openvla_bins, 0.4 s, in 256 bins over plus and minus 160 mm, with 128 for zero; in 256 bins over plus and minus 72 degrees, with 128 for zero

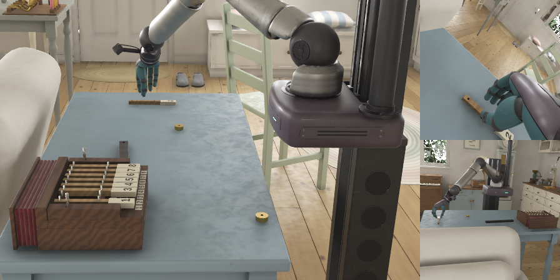R -221 -163 2070, -4 91 42, -22 -42 88, 20, tips 15 30 124, 21 64 125, 4 65 126, -13 64 121, -28 66 109. Base. Camera 1431, 2 -93 -36

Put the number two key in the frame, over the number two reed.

128 129 128 128 128 128 53 128 128 128 128 128 128 128 128 128 128 128 128 128 128 128 128 128 128
